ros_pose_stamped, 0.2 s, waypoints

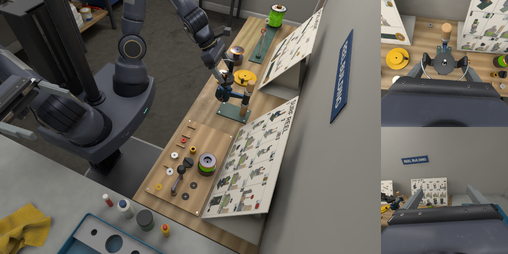R 215 -309 413, 99 13 -7, 13 -99 -2, 110. L 455 246 195, 61 -1 -79, -2 -100 0, 89. Base. Camera 624 -494 802, -24 57 -79, 91 41 2
right_pose: {position: {x: 0.2146, y: -0.3091, z: 0.4133}, orientation: {x: -0.730, y: -0.040, z: -0.680, w: 0.051}}
right_gripper: {position: 0.1100}
left_pose: {position: {x: 0.4550, y: 0.2458, z: 0.1950}, orientation: {x: 0.947, y: -0.008, z: 0.320, w: 0.002}}
left_gripper: {position: 0.0894}
base: {forward: 0.0000, left: 0.0000, turn_left: 0.000}

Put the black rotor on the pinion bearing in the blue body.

right_pose: {position: {x: 0.2147, y: -0.3090, z: 0.4133}, orientation: {x: -0.730, y: -0.039, z: -0.680, w: 0.051}}
left_pose: {position: {x: 0.4556, y: 0.2468, z: 0.1907}, orientation: {x: 0.947, y: -0.008, z: 0.321, w: 0.002}}
left_gripper: {position: 0.0795}
base: {forward: 0.0001, left: -0.0001, turn_left: 0.000}
